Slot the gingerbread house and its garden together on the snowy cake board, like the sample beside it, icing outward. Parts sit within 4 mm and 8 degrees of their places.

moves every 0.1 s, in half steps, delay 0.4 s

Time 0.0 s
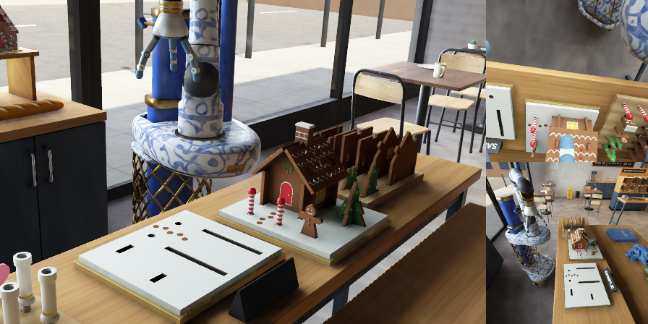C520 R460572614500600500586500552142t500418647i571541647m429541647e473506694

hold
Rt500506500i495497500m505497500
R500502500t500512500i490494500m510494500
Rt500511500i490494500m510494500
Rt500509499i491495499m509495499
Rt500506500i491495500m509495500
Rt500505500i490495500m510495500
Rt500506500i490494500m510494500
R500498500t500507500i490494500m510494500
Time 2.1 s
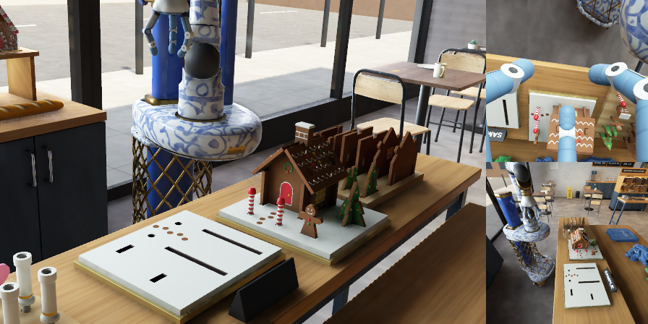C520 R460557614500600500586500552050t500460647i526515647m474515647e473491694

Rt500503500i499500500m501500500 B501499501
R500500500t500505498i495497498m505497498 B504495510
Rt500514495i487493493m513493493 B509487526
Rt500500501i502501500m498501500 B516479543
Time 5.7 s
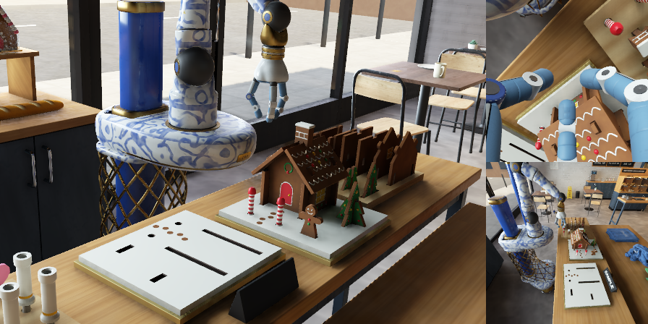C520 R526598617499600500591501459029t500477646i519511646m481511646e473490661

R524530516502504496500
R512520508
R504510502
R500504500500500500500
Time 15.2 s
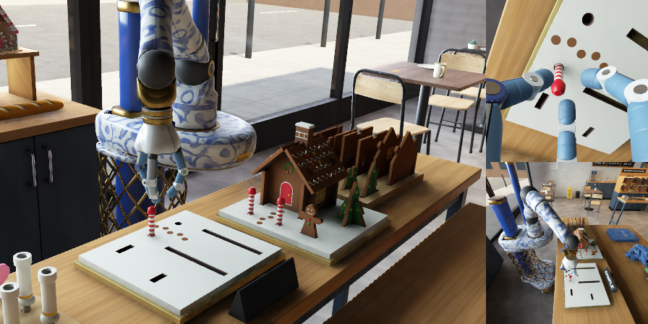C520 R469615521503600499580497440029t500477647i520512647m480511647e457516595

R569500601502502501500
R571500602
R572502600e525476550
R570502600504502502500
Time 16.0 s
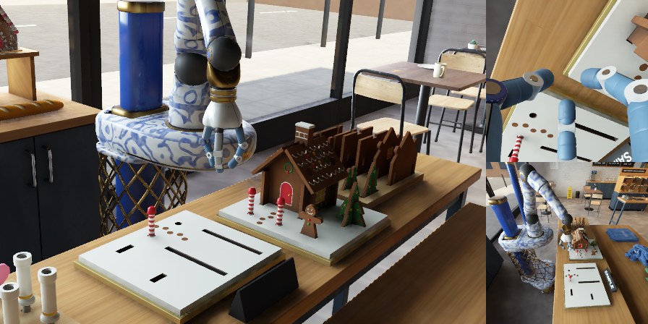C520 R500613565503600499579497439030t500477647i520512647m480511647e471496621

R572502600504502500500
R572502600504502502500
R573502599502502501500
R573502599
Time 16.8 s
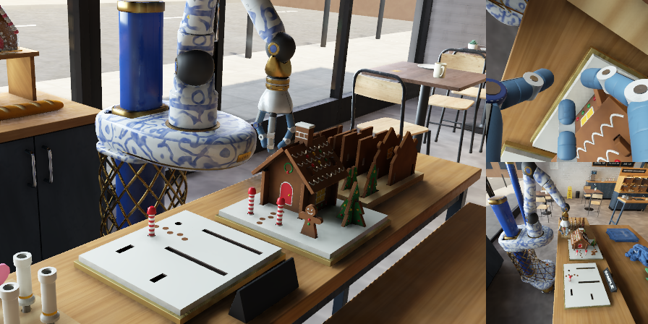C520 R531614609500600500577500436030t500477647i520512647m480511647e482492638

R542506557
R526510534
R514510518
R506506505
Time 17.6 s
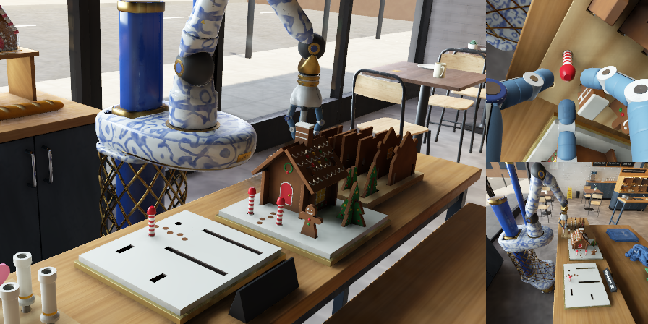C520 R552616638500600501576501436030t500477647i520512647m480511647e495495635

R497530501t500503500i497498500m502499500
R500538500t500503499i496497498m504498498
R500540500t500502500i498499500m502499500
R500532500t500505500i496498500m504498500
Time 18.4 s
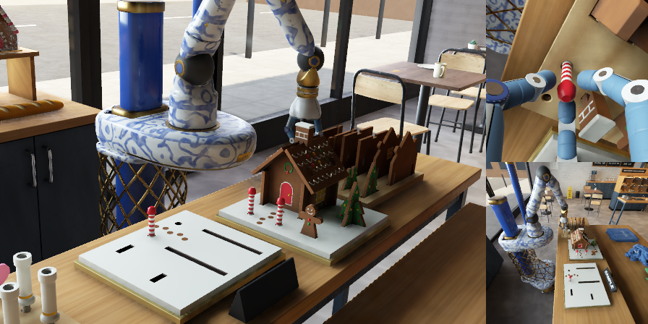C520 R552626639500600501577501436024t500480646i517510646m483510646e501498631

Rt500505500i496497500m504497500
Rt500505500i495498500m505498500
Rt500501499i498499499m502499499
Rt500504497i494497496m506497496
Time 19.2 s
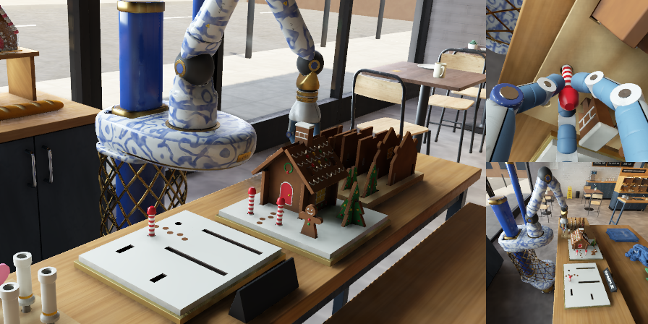C520 R552627639500600501577501436009t500489647i511507647m489507647e503499631

R500486500
R499472497
R491462487
R480458473
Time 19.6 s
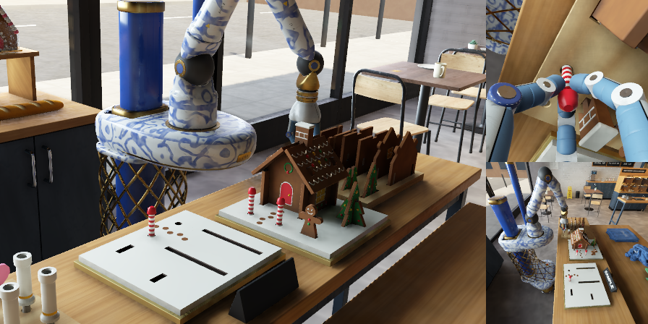C520 R552627639500600501577501436007t500489646i510506646m489506646e503499630

R462462444
R445470419
R435480407
R432488401
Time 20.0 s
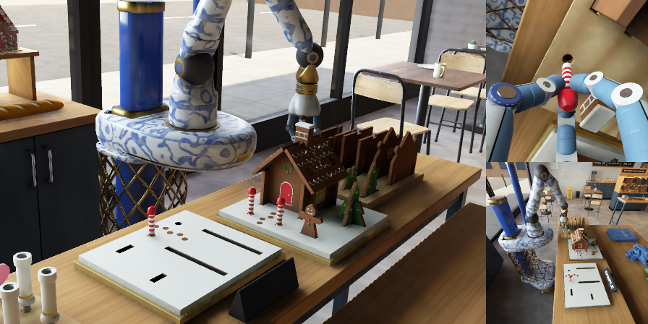C520 R550621637500600501577500436007t500489646i510506646m489506646e498497633

R433492399
R431494399499498502500
R431496399
R431498399499498502500e476506462
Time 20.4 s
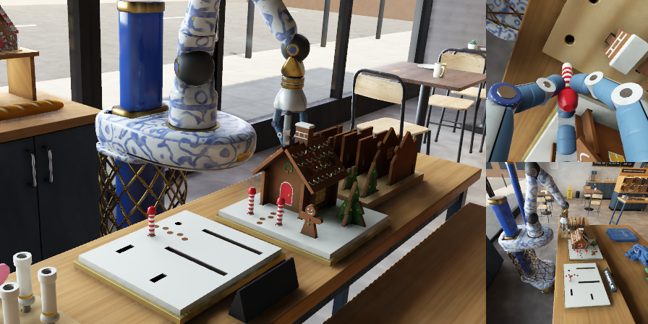C520 R538615619501600501577500436007t500489646i510506646m489506646e486493636

R432500397499496502500
R432502397
R432504397498498504500
R430504396498498504500
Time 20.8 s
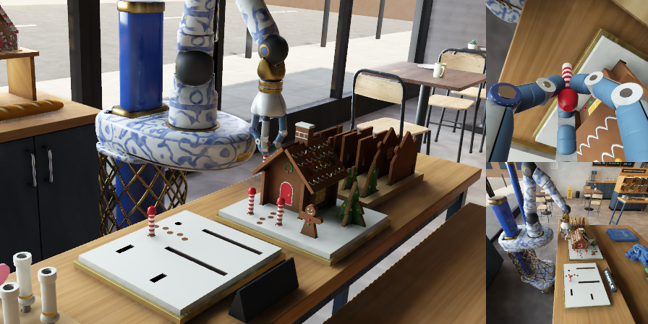C520 R523614596501600502577501437007t500489646i510506646m489506646e480493634

R430504396499496502500i491494495
R432506397499496502500
R432508397e467536438
R433510398
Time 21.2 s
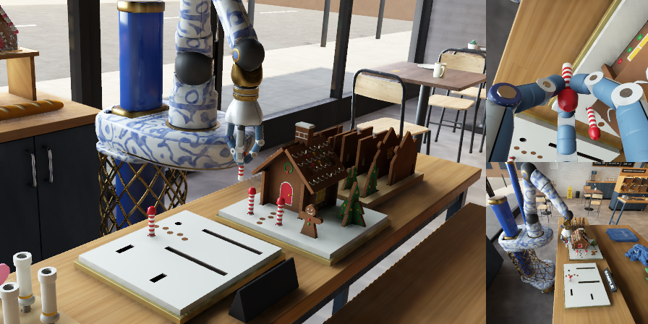C520 R507614574500600502579502438007t500489646i510506646m489506646e475495624

R435512403
R442514413498498504500
R453516427
R465518444497500501500
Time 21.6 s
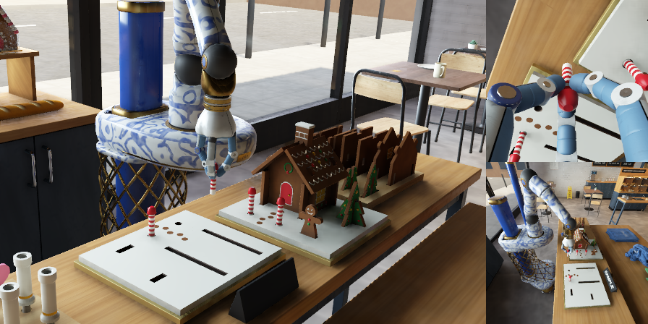C520 R491616552499600503580502440007t500489646i511505646m489506646e468502611

R479520466
R492518485
R500510496
hold
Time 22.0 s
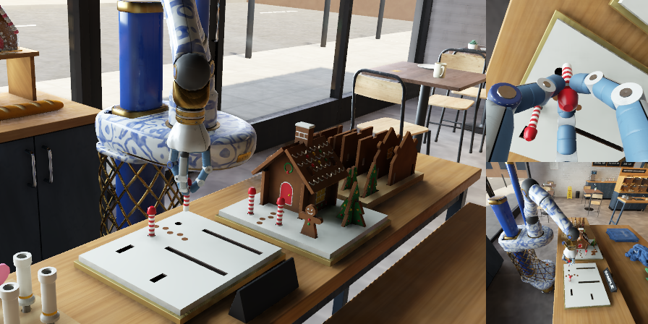C520 R479619534498600503580503440007t500489646i511505646m489506646e462511599

R500500500
hold
hold
R496504503499500497500
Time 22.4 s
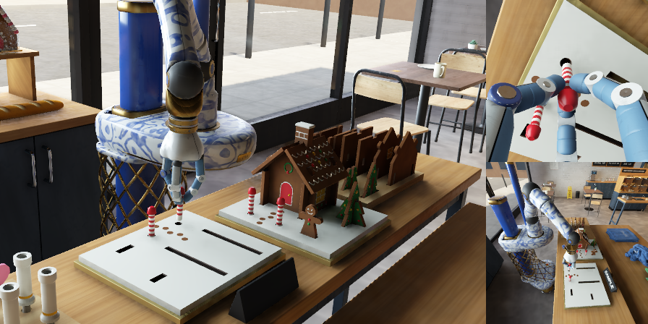C520 R477622531498600502580503440007t500489646i511505646m489506646e461514595

R494506504496500494500
R495508502496500494500
R499510502
R500512500
R500510500
R500510500
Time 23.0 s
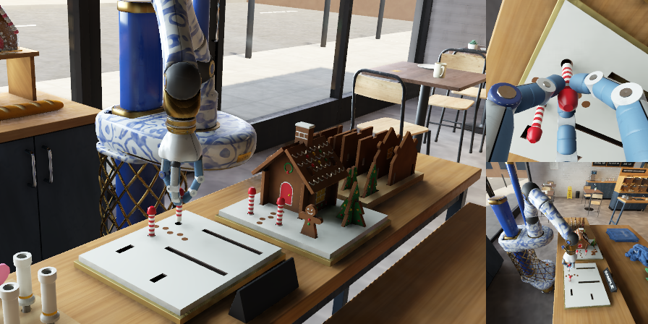C520 R477622531500600501580501440007t500489646i511505646m489506646e460514596

R500510500
R500508500
R500506500
hold
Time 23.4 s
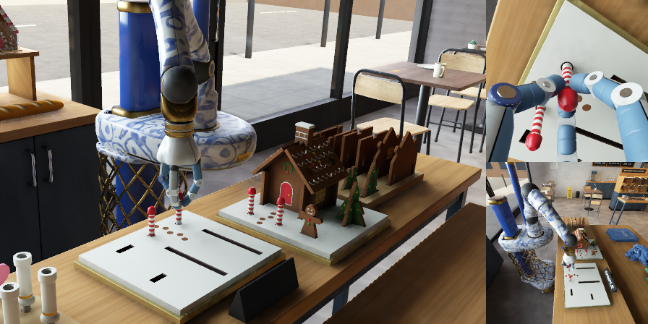C520 R476625531502600500580499440007t500489646i511505646m489506646e459514595

hold
Ri491495495m509495495
Rt500503498i496498498m504498498
Rt500499500i501500500m499500500
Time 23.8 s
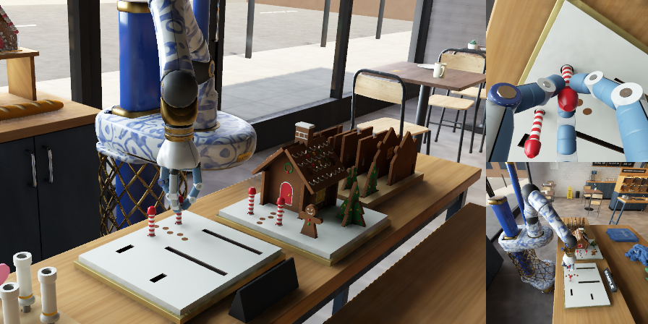C520 R476627531502600500580499440007t500489646i511505646m490506646e459515594

Ri501500500m499500500
Rt500498500i501501500m499501500
Rt500498500i502501500m498501500
Rt500496500i503502500m497502500
Rt500492500i507504500m493504500
Ri506504500m495504500
Rm496503500
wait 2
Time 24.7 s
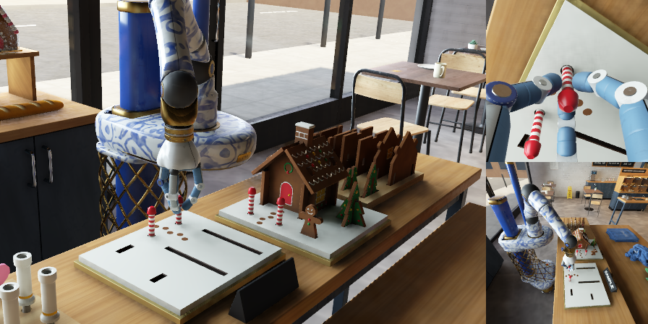C520 R476627531502600500580499440015t500485646i514507646m486507646e459515594

hold
Rt500499500
R500492500t500498500i501501500m499501500
R500480500
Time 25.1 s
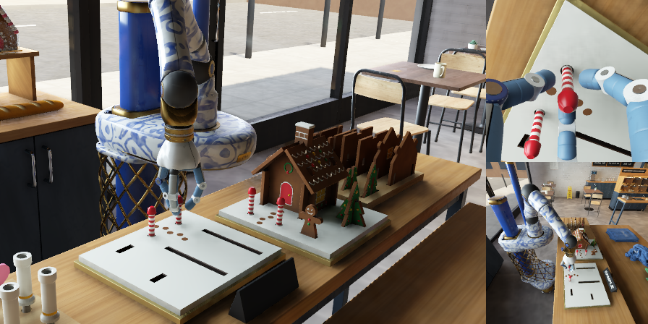C520 R476627531502600500580499440027t500479646i519511646m481511646e459515594

R502456501
R501430503
R510410511
R525400523e507460550
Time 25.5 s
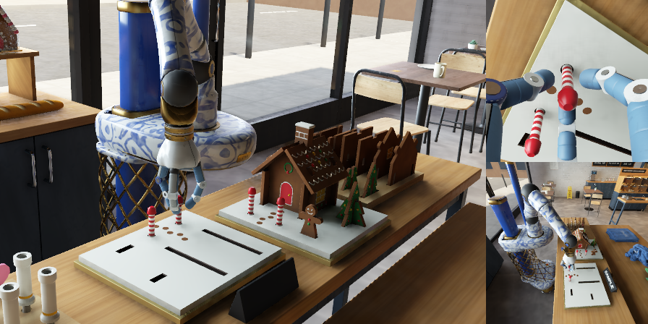C520 R476626531502600500580499440028t500478646i520511646m481511646e459515595

R545404537
R561414553
R576430565
R582444570503500499500
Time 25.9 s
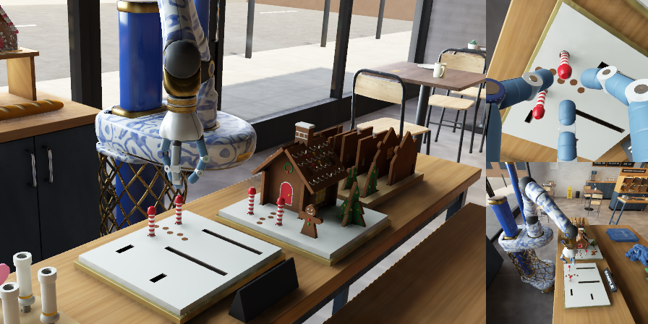C520 R478609533502600500580498440030t500477646i520512646m480512646e460509602

R585456573504502500500
R588466577504502502500
R593472579
R593478579504502502500
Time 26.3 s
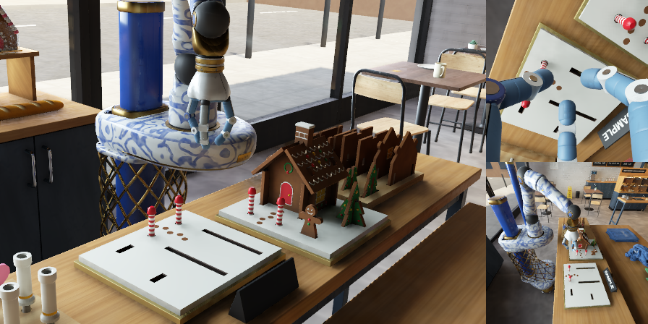C520 R492592545502600499580498440030t500477646i520512646m480512646e466499615

R591482579
R591488579504502502500
R593492579505502504500
R594496578
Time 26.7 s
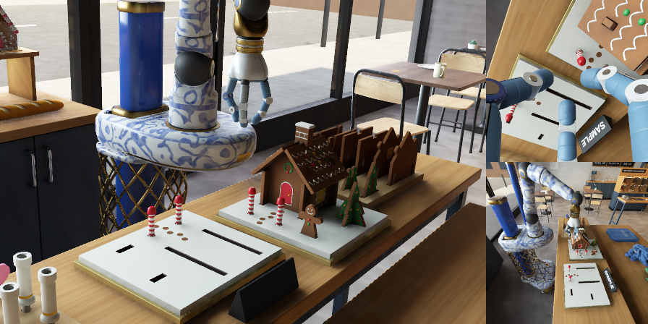C520 R512584562500600501579500439030t500477646i520512646m480512646e473494627

R592502577504502502500e522504486
R591508579504502502500e526508477
R590520576504502502500e536514471
R590532576504502502500e545520466
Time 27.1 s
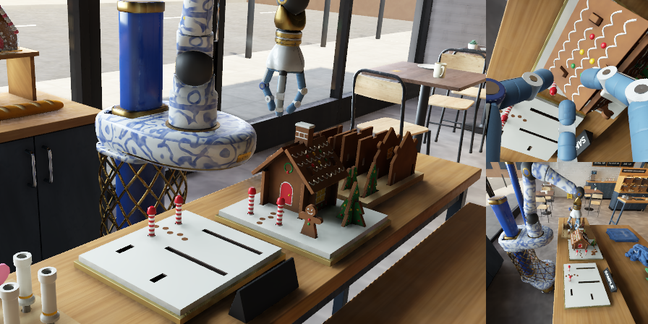C520 R533582580497600503578504438030t500477646i520512646m480512646e479493632

R584546571502502501500e552524465
R575562562e556528465
R560578551
R542588538
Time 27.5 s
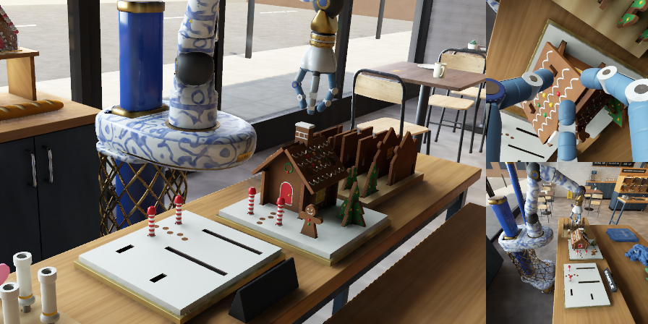C520 R553585597495600505577507437030t500477646i520512646m480512646e485495628

R526586524501500498500
R513574510
R505556503501500498500
R500536500
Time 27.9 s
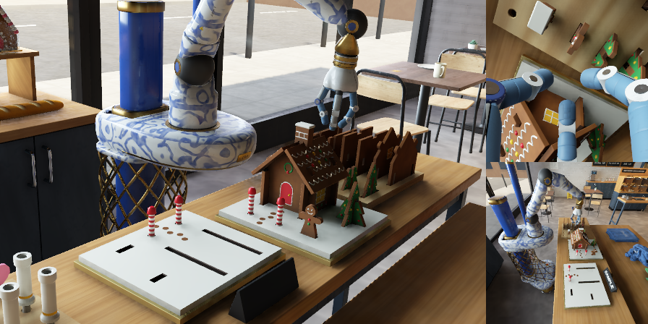C520 R568600610494600505576508436030t500477646i520512646m480512646e498501620

R500518500
hold
hold
hold
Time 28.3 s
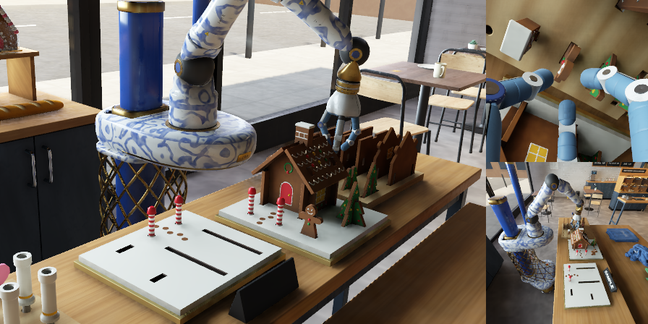C520 R571615612494600506576509436030t500477646i520512646m480512646e506507615

R498514499
R498532499t500502500i498499500m502499500
R501542498t500501500i498499499m502498499
R500544500t500504498i493496497m506496497
R500534500t500503500i497498500m503498500
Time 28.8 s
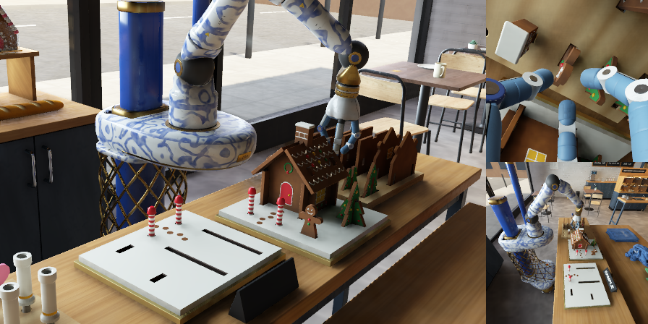C520 R571616612494600506576508436030t500477646i520512646m480512646e507508614

R500522500t500503501i498499501m502499501
Ri499500502
R500502500t500503501i498499501m502499501
Rt500505500i496498500m503498500
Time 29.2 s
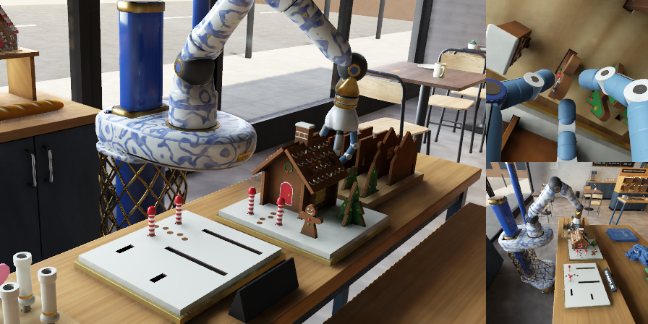C520 R571624612494600506576508436025t500479646i518510645m483510645e511512612

Rt500505500i496497500m504498500
Rt500505500i496497500m504498500
Rt500500499i496497500m499500500
Ri495497500m499500500
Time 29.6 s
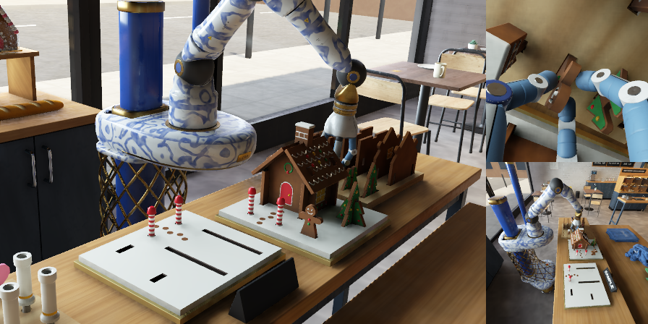C520 R571628612494600506576508436020t500482647i515509647m485509646e512513612

Rt500500499i497497499
Rt500506498i496497497m505497498
Rt500510497i493495495m510494496
R500496500t500512496i491494494m512493494
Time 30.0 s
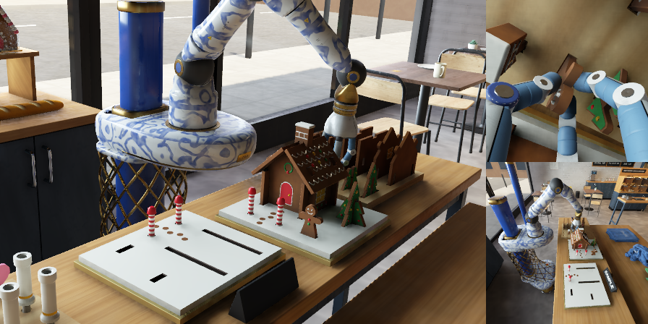C520 R571627612494600506576508436013t500485647i512508647m487508647e512513612

R500486500i492493494m509493495
R498468499i492493494m507494495
R498440499e473478511
R497416496i493493495e463470518
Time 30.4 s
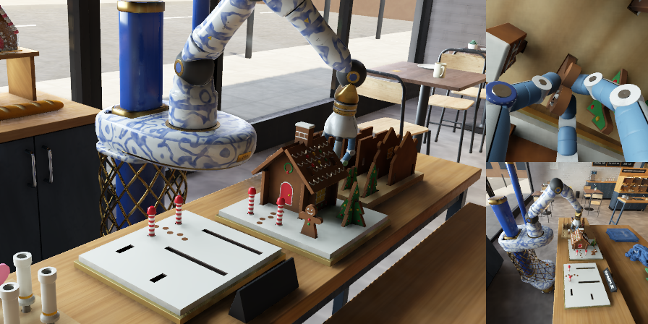C520 R571628612494600506576508436009t500486647i509507646m489507646e512513612

R493394492e454462527
R485382489e451460532
R477380478e451462534
R468386469e451468534
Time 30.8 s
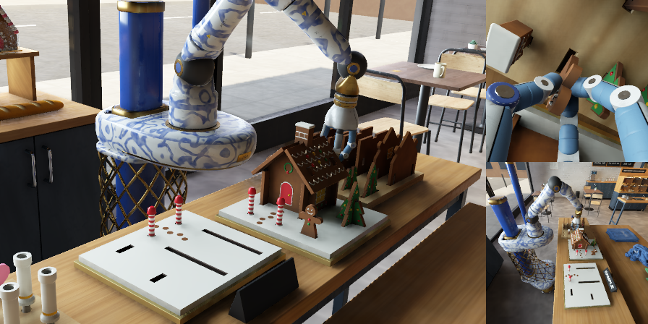C520 R571620612495600506576508436006t500486647i507507645m493507645e508510613

R454400456e452474531
R442414444
R428434428
R419460419
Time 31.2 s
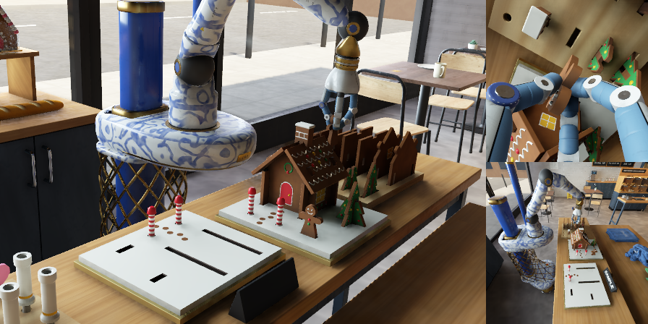C520 R568595609495600506577507436006t500486647i507507645m493507644e497501621

R415484413
R411504412t500510495i494493496m505493496
R412518414499498502500
R412528414
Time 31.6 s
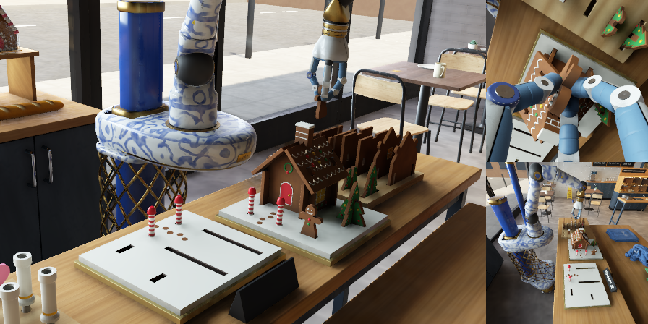C520 R555576597495600506577507436005t500486647i507507645m493507644e487495628

R412532414499498502500
R414532415e473512459
R414530415499498502500
R414530415
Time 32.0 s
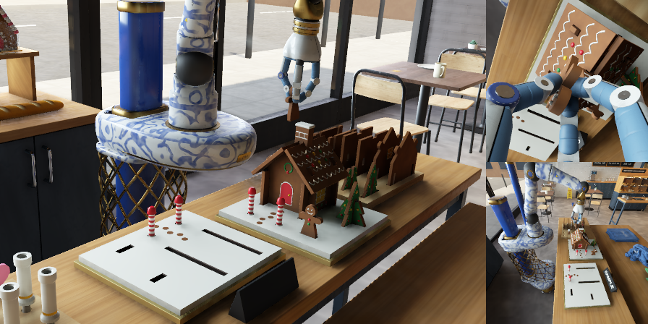C520 R536576578495600506577508437005t500486647i507507645m493507645e481494628

R416532416
R414532415500498500500
R414530415
R415532413497498501500
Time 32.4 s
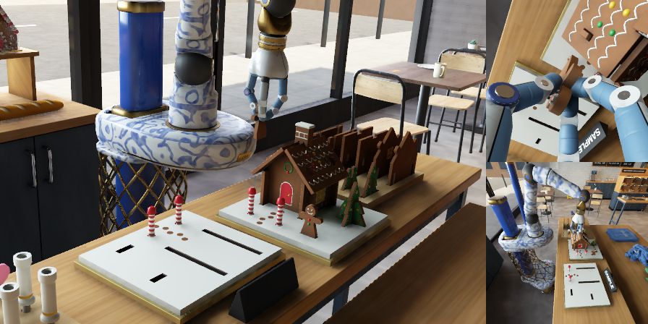C520 R517583559494600506578508438005t500487647i507507645m493507645e475497619

R417532414497498501500
R417530414e466552442
R415530413497498501500
R414532415
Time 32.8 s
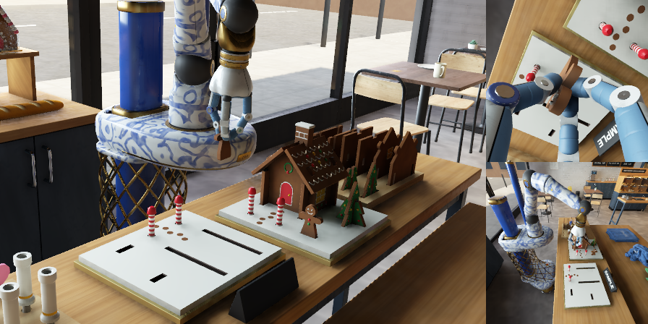C520 R497590540495600507579509439005t500487647i507507645m493507645e469503607

R417536414
R419542415
R432556428
R445568443
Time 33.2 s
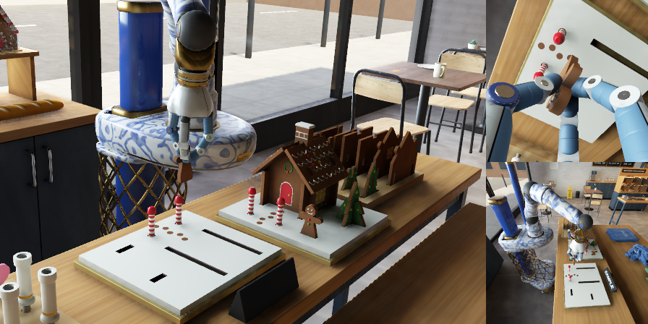C520 R478597522495600507579508440005t500487647i507507645m493507645e462515594

R467568462
R483564479
R495546491
R500526496
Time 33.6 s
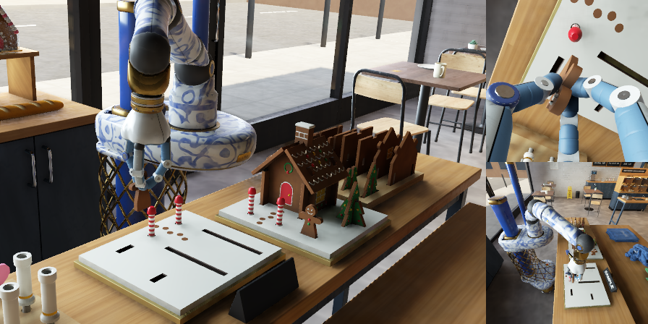C520 R460607504495600507579508440005t500486647i507507645m493507645e458533581

R503512499
hold
hold
hold
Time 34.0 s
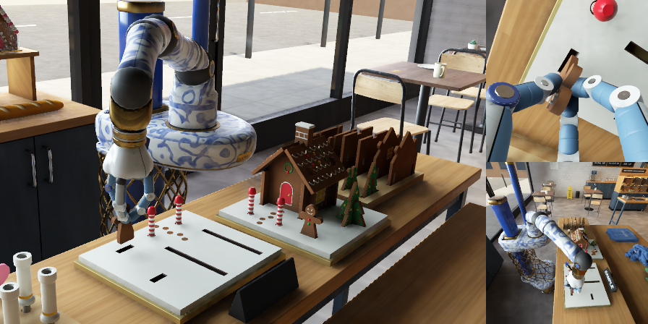C520 R455620499494600506579508440005t500486647i507507645m493507645e457545576

hold
R501502503498498504500
R500504504497498507500
R501506503
R502508501
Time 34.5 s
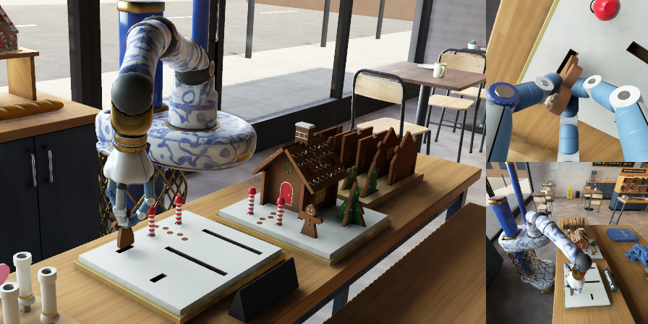C520 R455622499494600506579508440005t500486647i507507645m493507645e457545576

R500512500
R500512500
R500510500499500502500
R500508500
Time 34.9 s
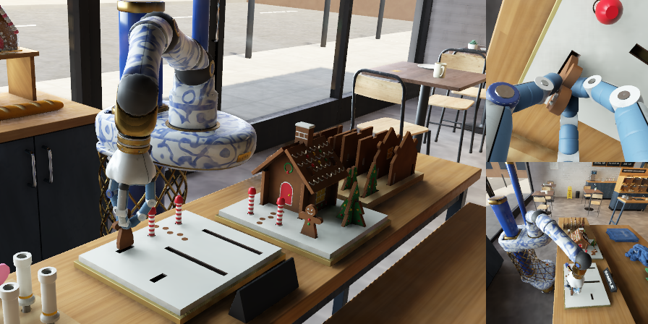C520 R455623499491600504580510440005t500486647i507507645m493507645e457543576

R500506500
R500504500
R500502500
hold
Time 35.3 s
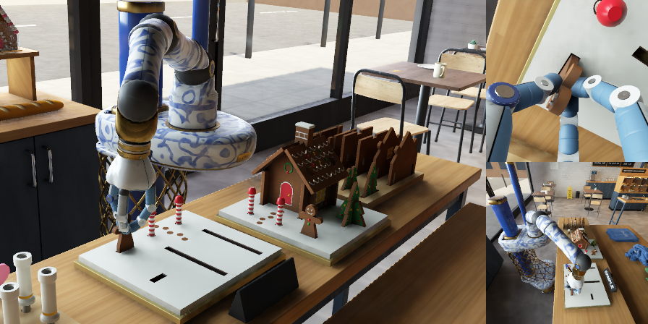C520 R455625499490599504580510440005t500486647i507507645m493507645e457544576

hold
Rt500509495i493493495m506494496
Rt500506497i497496497m502496498
Rt500499499i505500500m495500501
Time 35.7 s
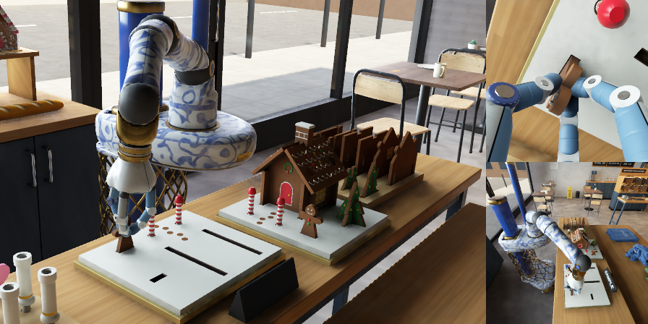C520 R455627499490599504580510440005t500486647i507507645m493507645e458544576

Rt500494500i510503502m490503502
Rt500494500i511503502m490503502
Rt500495500i510503502m491503502
Rt500498500i504502501m496502501
Rm499501500
Rt500501500i499500500
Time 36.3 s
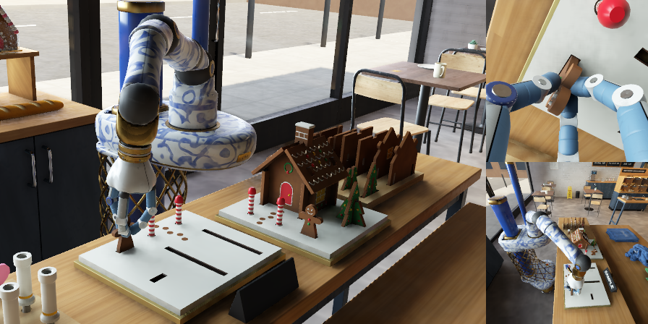C520 R455627499490599504580510440011t500484647i510507645m490507645e457544576

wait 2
R500486500t500497500i502501500m497501500
R500468500
R502454505m498501500
R509448513
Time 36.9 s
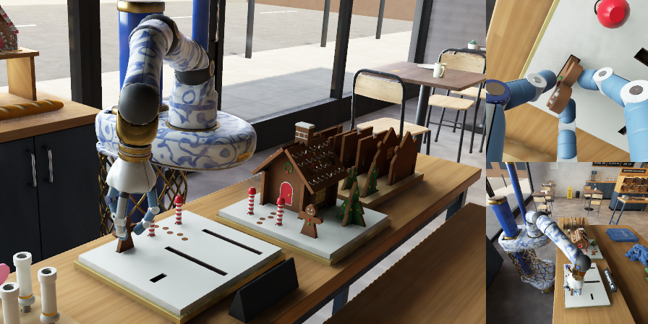C520 R455627499490599504580510440024t500480647i518510647m483510647e457544576

R525458536e496444527
R543472563e496424542
R559480585
R570486600
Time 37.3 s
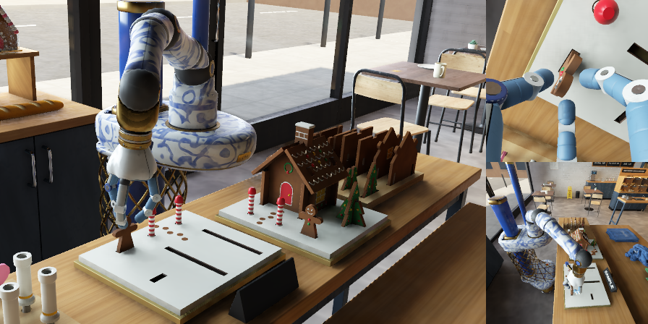C520 R456619500490599503580510440029t500477647i519511647m480511647e458541577

R575490604503500499500
R576492607
R574494606
R575494608e524450558
